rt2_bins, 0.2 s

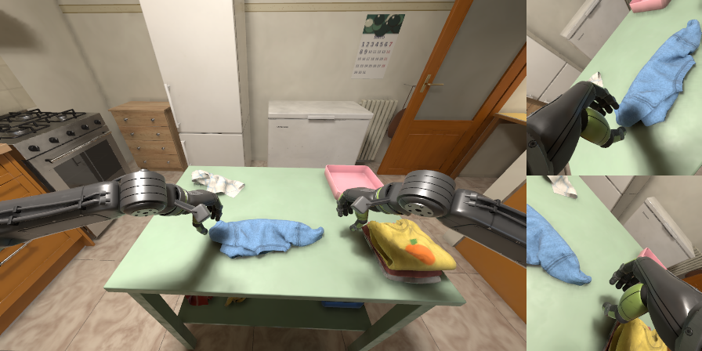R 447 -230 915, 3 0 -100, 97 24 3, 35, tips 15 22 124, 21 72 125, 4 72 126, -12 72 122, -28 74 110. L 427 158 912, 1 -1 -100, -93 37 -2, 34, tips 15 -22 124, 21 -71 125, 4 -72 125, -12 -72 122, -28 -74 109. Base. Camera 109 2 1308, 81 2 -58, 2 -100 0

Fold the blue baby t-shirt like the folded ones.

0 125 139 118 127 129 128 163 128 128 128 128 128 128 128 128 128 128 128 128 128 128 128 125 152 119 129 129 150 164 128 128 128 128 128 128 128 128 128 128 128 128 128 128 128 128 128 128
